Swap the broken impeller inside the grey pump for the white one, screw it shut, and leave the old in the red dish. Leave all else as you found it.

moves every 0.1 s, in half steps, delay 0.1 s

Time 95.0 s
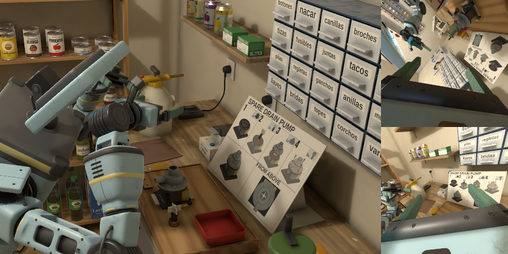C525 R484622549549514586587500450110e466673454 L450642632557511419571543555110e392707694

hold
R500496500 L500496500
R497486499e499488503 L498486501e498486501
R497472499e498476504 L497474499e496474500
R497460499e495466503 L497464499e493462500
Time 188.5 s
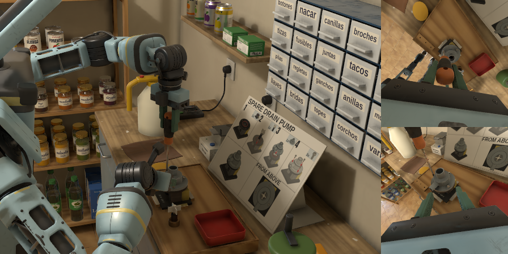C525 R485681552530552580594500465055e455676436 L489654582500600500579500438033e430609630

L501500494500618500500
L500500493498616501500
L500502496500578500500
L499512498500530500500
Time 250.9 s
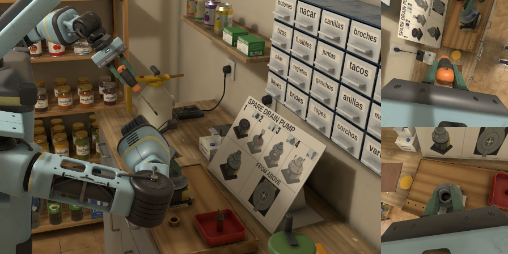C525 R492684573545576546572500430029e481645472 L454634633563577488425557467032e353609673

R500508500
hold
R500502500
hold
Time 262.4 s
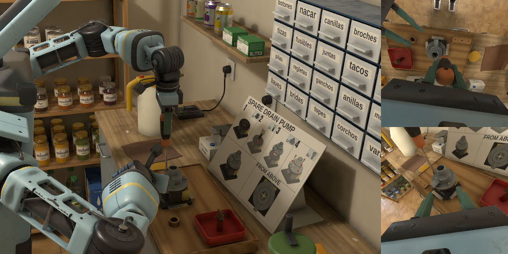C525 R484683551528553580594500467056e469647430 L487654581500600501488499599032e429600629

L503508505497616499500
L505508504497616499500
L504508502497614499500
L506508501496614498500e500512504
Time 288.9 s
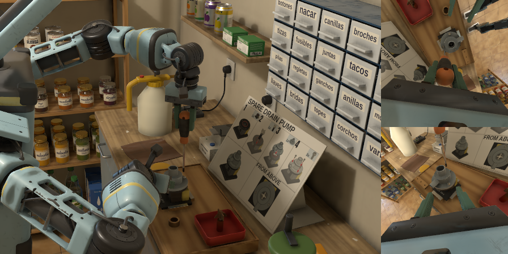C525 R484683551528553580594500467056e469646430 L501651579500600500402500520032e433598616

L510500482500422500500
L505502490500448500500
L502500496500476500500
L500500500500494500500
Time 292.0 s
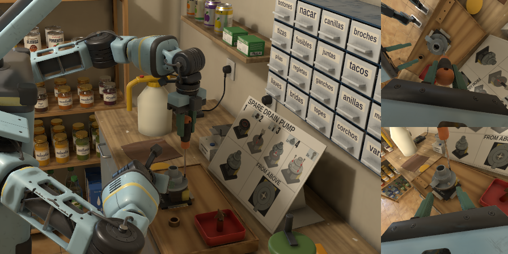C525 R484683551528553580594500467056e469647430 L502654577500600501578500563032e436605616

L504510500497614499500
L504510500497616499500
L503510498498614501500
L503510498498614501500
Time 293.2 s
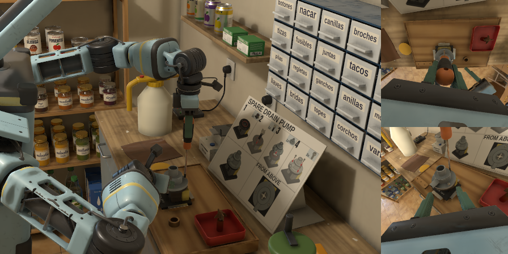C525 R484683551528553580594500467056e469647430 L503654577501600500510500400032e437609615

L500508500
L499502498
L499498498501478502500
L498496501501432502500e498488497
L499496503498398501500
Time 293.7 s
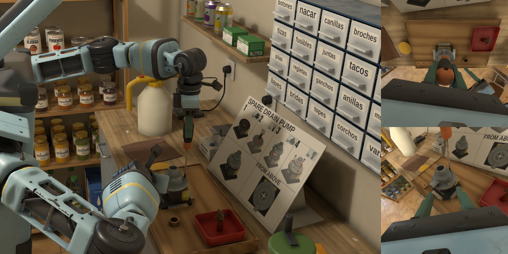C525 R484683551528553580594500467056e469647430 L503654577500600501516501401032e437609615

L497498502498386501500
L497502502500386500500
L498502501501388502500
L498502501501388502500
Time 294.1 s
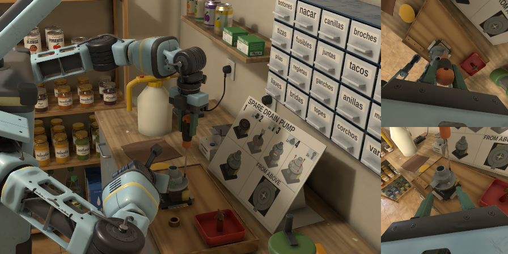C525 R484683551528553580594500467056e469647430 L503654577500600500577500436032e437607615

L497500499500388500500
L497500499500386500500
L497500499500386500500
L499502498500388500500
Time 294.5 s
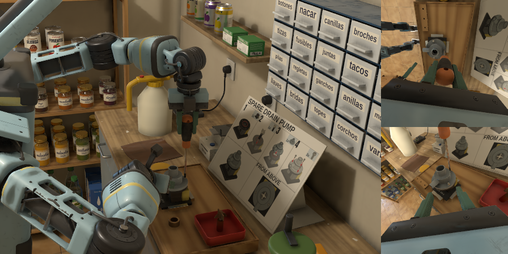C525 R484683551528553580594500467056e469647430 L502654577500600500599500515032e436606615

L499500498500388500500e496486498
L499500498502388499500
L499500498502386499500
L499502498501384502500
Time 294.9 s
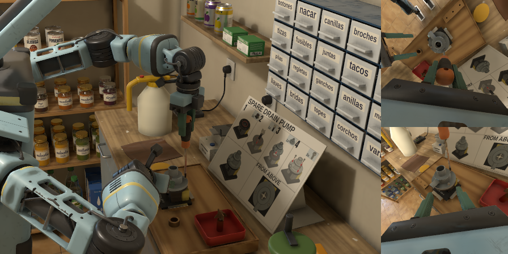C525 R484682551528553580594500467056e469646430 L502653577500600500544500590032e435603615

L501502497501382502500
L501502497503382501500
L501500497502382499500
L502500499502382499500
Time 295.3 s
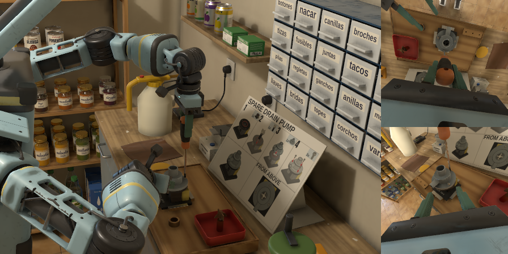C525 R484683551528553580594500467056e469646430 L502654576500600500469500595032e435602614

L502500499502380499500
L503500498503380501500
L503500498503382501500
L503500501502388499500
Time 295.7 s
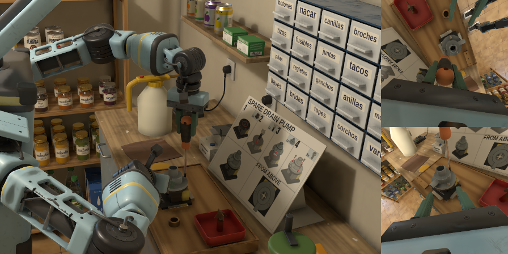C525 R484683551528553580594500467056e469646430 L502654576500600500403500524032e435600613

L501506502500426500500e498490497
L501512502500472500500
L500510500
L500510500
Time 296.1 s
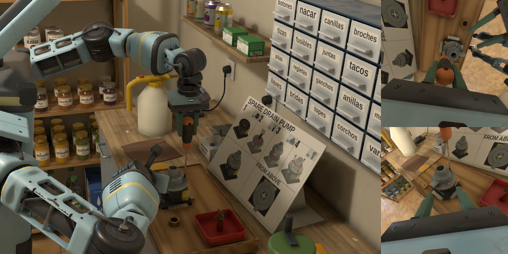C525 R484683551528553580594500467056e469646430 L503654576500600500405500469032e435598611

hold
hold
L498510501500552500500
L498508501500602500500
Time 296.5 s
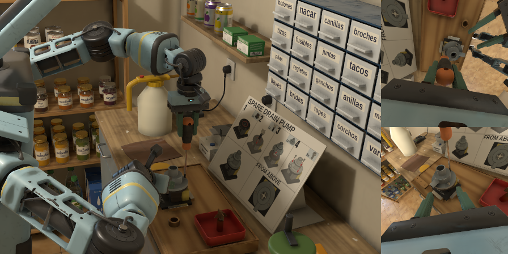C525 R484683551528553580594500467056e469646430 L503654575500600500405500469032e435598611

L497508502498618501500
L497508502498620501500
L497510502500622500500
L498508504500620500500
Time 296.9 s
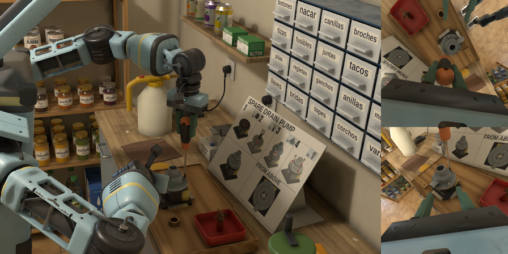C525 R484683551528553580594500467056e469647430 L502654576500600500418500557032e435600613

L499510506500620500500
L499510506500622500500
L500510504500618500500
L502510506498616501500
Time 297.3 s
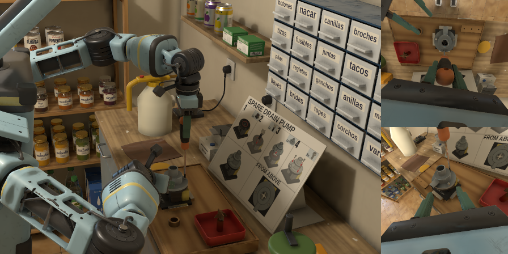C525 R484683551528553580594500467056e469646430 L501654576500600500493500600032e435603615

L503510505498616501500
L502510503500616500500
L504510502500614500500e501506502
L504510502500616500500
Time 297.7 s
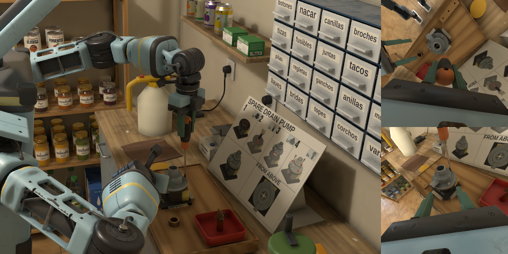C525 R484683551528553580594500467056e469646430 L501654577500600500571500571032e436605616

L504510502500616500500
L504510502500614500500
L506510501498614501500
L504510500498616501500
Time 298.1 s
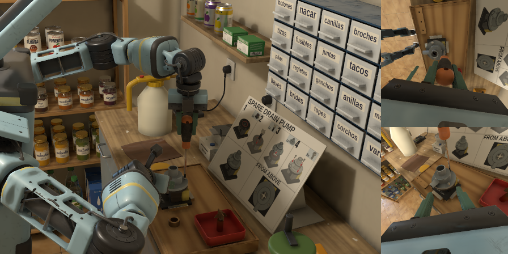C525 R484683551528553580594500467056e469647430 L502654578500600500600500494032e436606616

L503510498500616500500
L503510498500616500500
L503510498500616500500
L501510497498618501500
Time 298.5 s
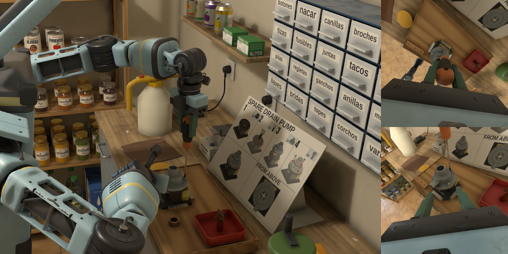C525 R484683551528553580594500467056e469647430 L503655577500600500560500420032e437608615

L501510497500596500500
L500510500500552500500
hold
hold
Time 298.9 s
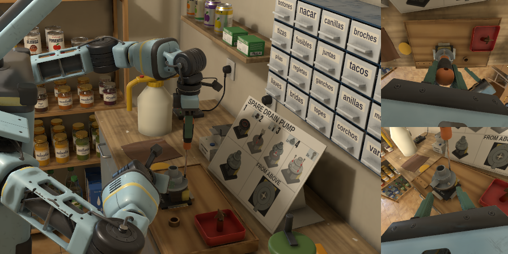C525 R484683551528553580594500467056e469647430 L503655577501600500510500400032e437609615

L500510500501502502500
hold
hold
L501504502
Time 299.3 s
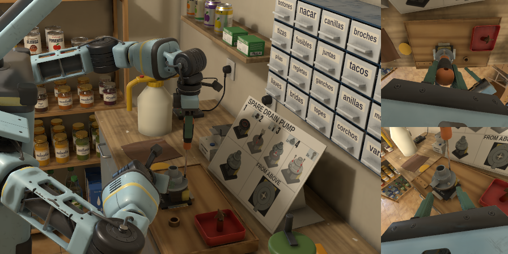C525 R484683551528553580594500467056e469647430 L503655577500600500510500400032e437609615

L501498502500494500500
L499496503500452500500
L499496503500406500500
L498498504500388500500
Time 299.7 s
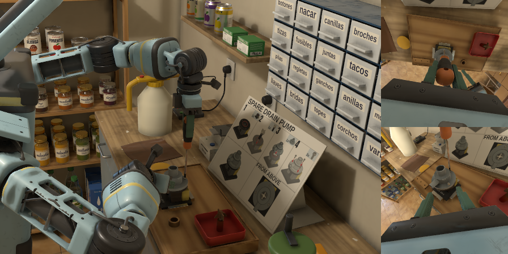C525 R484683551528553580594500467056e469647430 L503654577500600500534500406032e437609615

L498500504500386500500e496488500
L498502501500388500500
L498500501500388500500
L496504500500388500500
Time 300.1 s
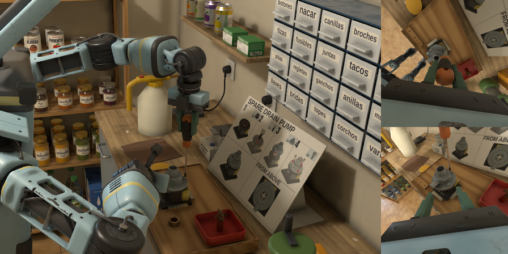C525 R484682551528553580594499467056e469646430 L503654577500600500594500465032e436607615

L498500501500388500500
L497498499500388500500
L496500498501388502500
L496500498501388502500
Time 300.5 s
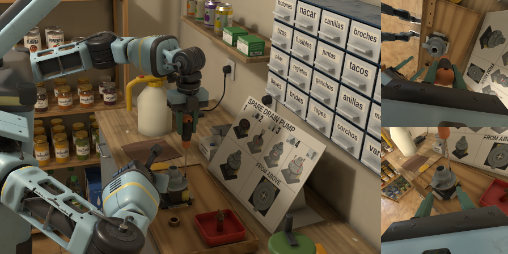C525 R484683551528553580594500467056e469646430 L502654577500600500588500547032e436606616

L498500497500388500500
L499500498500388500500
L499500498500386500500e499486498
L501500497502386499500
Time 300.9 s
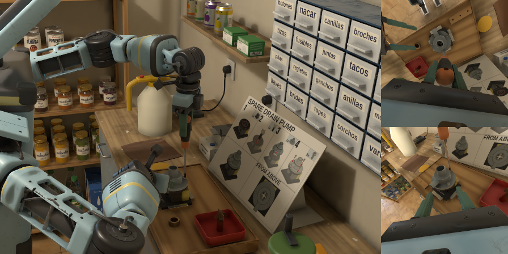C525 R484683551528553580594500467056e469646430 L502654577500600500522500597032e436604615

L500502496503384501500
L500500496501382502500
L502500496500382500500
L503500498502382499500
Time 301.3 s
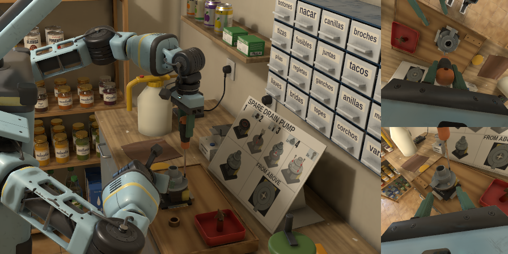C525 R484683551528553580594500467056e469646430 L502654576500600500439500579032e435601614

L503500498503382501500
L503500498500382500500
L503500498500382500500
L501502502501404502500
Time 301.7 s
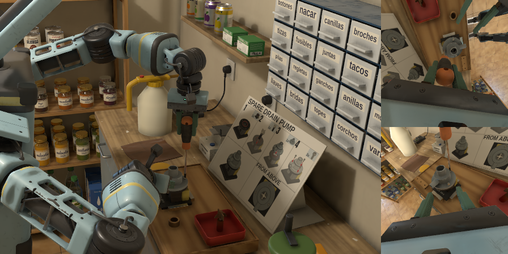C525 R484683551528553580594500467056e469646430 L502654575500600500400500502032e435599612

L501508502500450500500
L501512502
L500510500
hold
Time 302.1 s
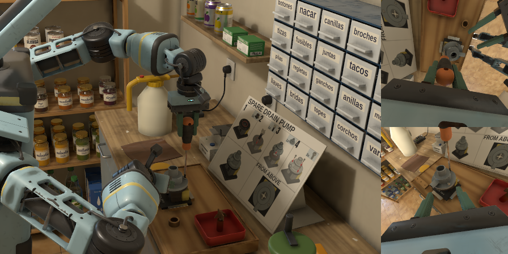C525 R484683551528553580594500467056e469646430 L503654576500600500405500469032e435599612

hold
hold
L498508501500550500500e501502502
L496508500500600500500e502506506
L496508500500620500500e501512509
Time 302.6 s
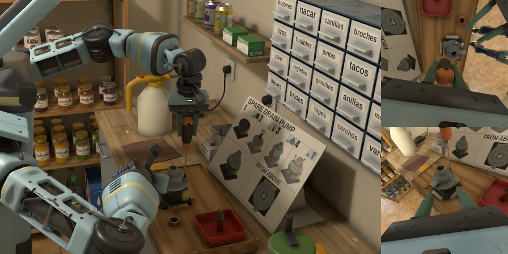C525 R484683551528553580594500467056e469646430 L502654575500600500400500493032e435599612

L497508502498622501500e502514511
L498508504498620501500
L498508504500620500500
L498508504500622500500
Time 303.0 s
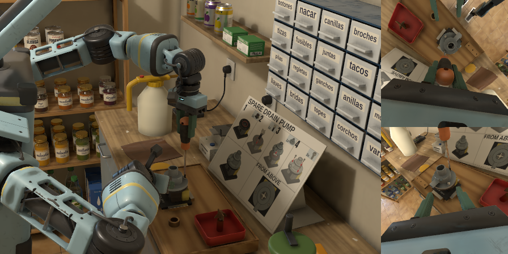C525 R484683551528553580594500467056e469647430 L502654576500600500432500574032e435601614

L499508506500620500500
L500508504498618501500
L500508504498618501500
L500508504500616500500
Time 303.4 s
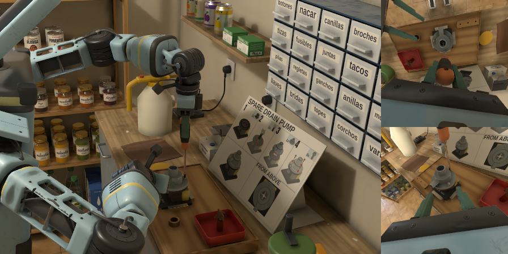C525 R484683551528553580594500467056e469647430 L501655577500600500514500599032e436603615

L502508503500614500500
L502508503498614501500
L504508502498616501500
L504508502498616501500
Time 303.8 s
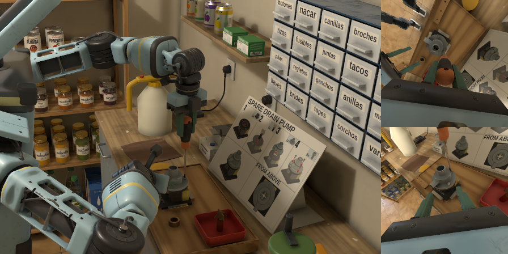C525 R484683551528553580594500467056e469647430 L502655577500600500584500554032e436606616

L504508502500614500500
L503508501500616500500
L504508500500616500500
L503508498500614500500e502504496
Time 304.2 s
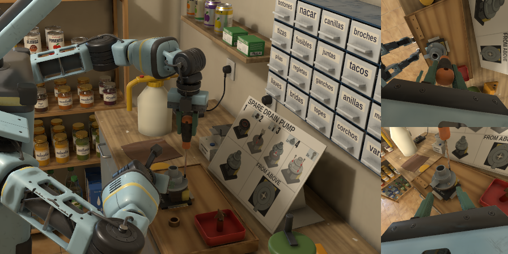C525 R484683551528553580594500467056e469647430 L502655578500600500598500482032e436608616

L503510498498614501500e501504497
L503510498498616501500
L501510497500616500500
L501510497500598500500
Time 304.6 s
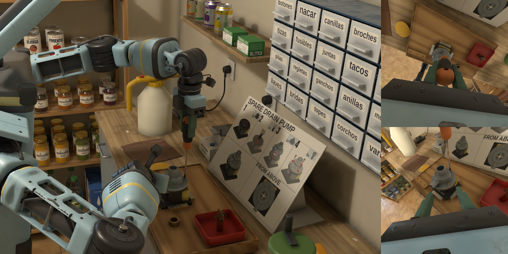C525 R484683551528553580594500467056e469647430 L503655577500600500552500414032e437608615

L500510500500554500500
hold
L500510500501504502500
hold
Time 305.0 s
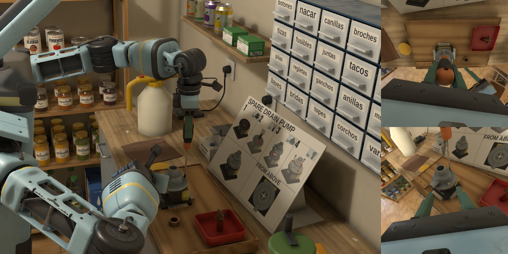C525 R484683551528553580594500467056e469647430 L503655577501600500510500400032e437609615

hold
L500502500
L498496501500494500500
L499496503500452500500
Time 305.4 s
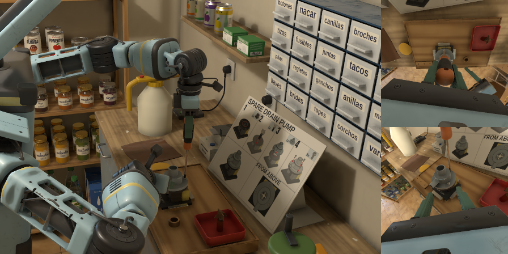C525 R484683551528553580594500467056e469647430 L503655577500600500510500401032e437609614

L498496504501406502500
L498498504501388502500
L499500503500388500500
L499502503500386500500
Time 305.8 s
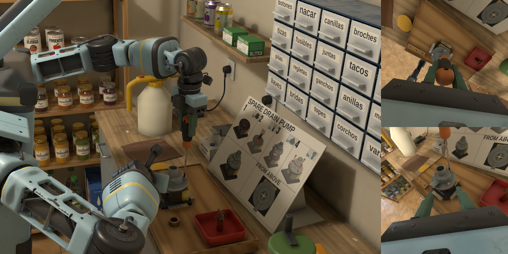C525 R484683551528553580594500467056e469646430 L503654577500600500571501429032e437608615

L497502502500388500500
L496500500500388500500
L497498499500388500500
L497500499502388499500
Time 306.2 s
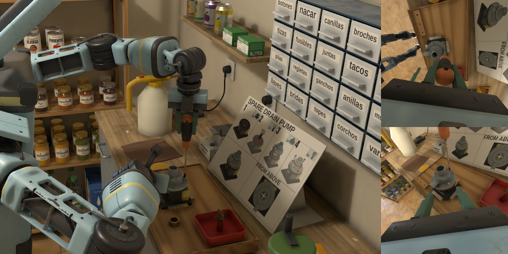C525 R484683551528553580594500467056e469646430 L502654578500600500600500507032e436607616

L497500499503388501500e497486499
L496500498501388502500
L498500497500388500500
L498500497502386499500
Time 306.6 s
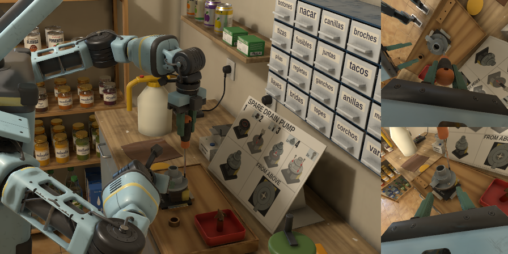C525 R484683551528553580594500467056e469647430 L501654577500600500561500579032e436605616

L499500498500386500500
L500500496500386500500
L501500497500384500500
L501500494503382501500
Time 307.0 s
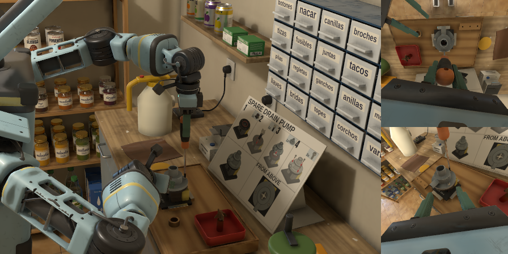C525 R484683551528553580594500467056e469647430 L501654577500600500479500598032e435603616

L502500496501382502500
L503500498500382500500e498484489
L502500499502382499500
L503498498503382501500
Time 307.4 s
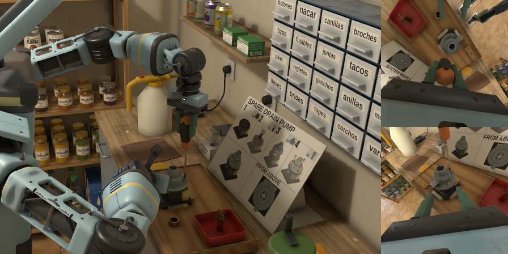C525 R484683551528553580594500467056e469647430 L502654576500600500411500545032e435600614

L503502498501382502500
L504504500500404500500
L501508502500450500500
L498512501
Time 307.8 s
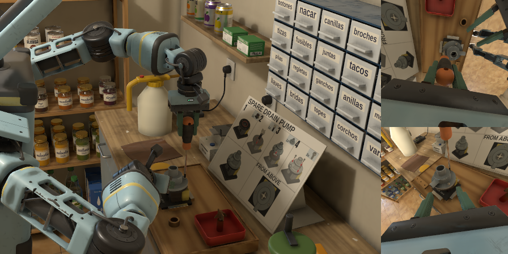C525 R484683551528553580594500467056e469647430 L503654575500600500403500475032e435598611

hold
hold
hold
hold
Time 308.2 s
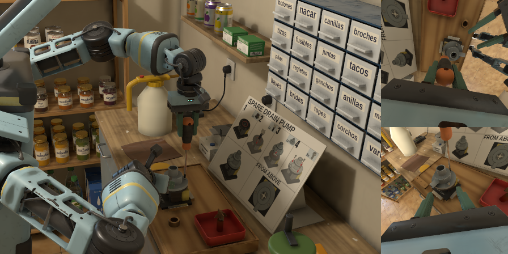C525 R484683551528553580594500467056e469646430 L503654576500600500405500469032e435598611

L498510501500550500500
L496510500500600500500
L497510502498620501500
L497508502498622501500
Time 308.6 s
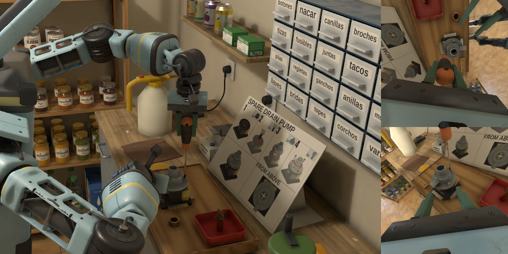C525 R484683551528553580594500467056e469647430 L502654575500600500401500516032e435599612

L497508502498620501500
L497508502500620500500
L498508504500622500500
L499508506498620501500
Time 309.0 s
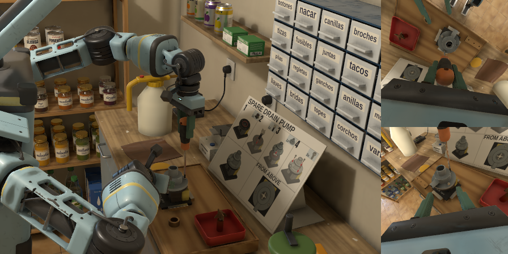C525 R484683551528553580594500467056e469647430 L502655576500600500441500581032e435602614

L499508506498618501500
L500508504498616501500
L500508504498614501500e500508504
L502508503500614500500
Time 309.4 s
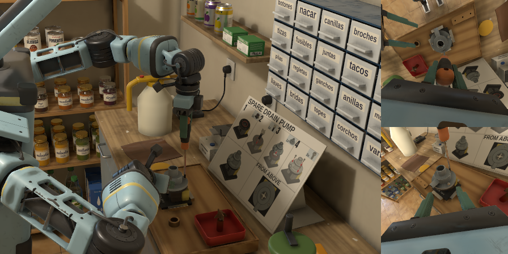C525 R484683551528553580594500467056e469647430 L501655577500600500535500594032e436604616

L502508503500616500500
L502508503498616501500
L504508502498616501500
L504508502498614501500
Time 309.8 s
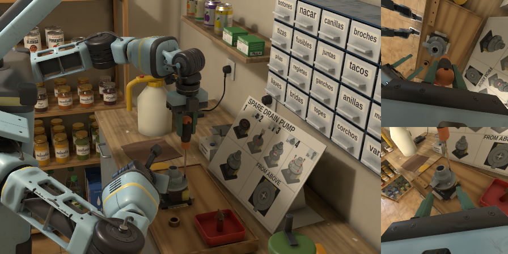C525 R484683551528553580594500467056e469647430 L502655578500600500594500535032e436606616

L504508500500614500500
L504508500500614500500
L503508498500616500500
L502508499498616501500
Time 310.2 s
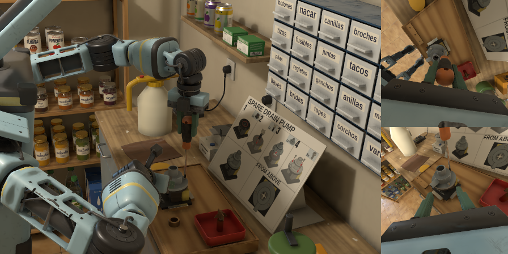C525 R484683551528553580594500467056e469647430 L503655577500600500593500462032e437608615

L502508499498616501500
L502508499498614501500
L501508497500596500500
L501508497500554500500
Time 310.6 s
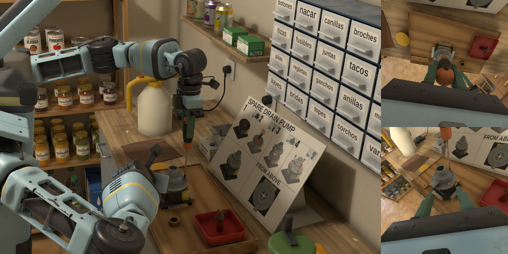C525 R484683551528553580594500467056e469647430 L503655577500600500524500403032e437609615

hold
hold
L500502500
L500496500500494500500
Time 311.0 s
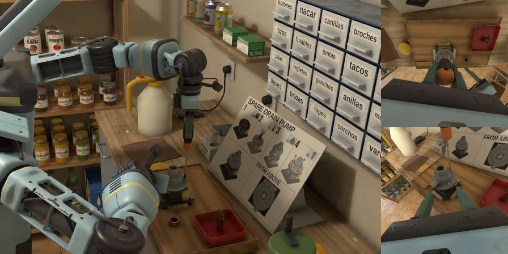C525 R484683551528553580594500467056e469647430 L503655577500600500510500400032e437610615

L499494503500452500500
L499494503500408500500e497486499
L498498504500388500500
L498500504500386500500
